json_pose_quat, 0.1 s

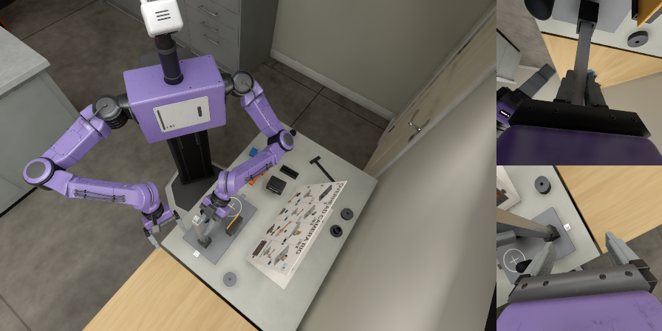R 509 -169 165, 48 13 -87, 25 -97 0, 94. L 528 -44 186, 40 -59 -70, 83 56 0, 24. Base. Camera 812 -30 1166, -43 20 -88, 34 94 5
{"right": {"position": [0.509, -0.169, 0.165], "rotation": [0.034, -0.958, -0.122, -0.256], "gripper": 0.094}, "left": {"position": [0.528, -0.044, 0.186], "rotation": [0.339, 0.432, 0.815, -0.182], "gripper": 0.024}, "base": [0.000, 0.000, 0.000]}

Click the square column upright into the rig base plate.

{"left": {"position": [0.527, -0.044, 0.181], "rotation": [0.340, 0.432, 0.815, -0.183], "gripper": 0.000}}
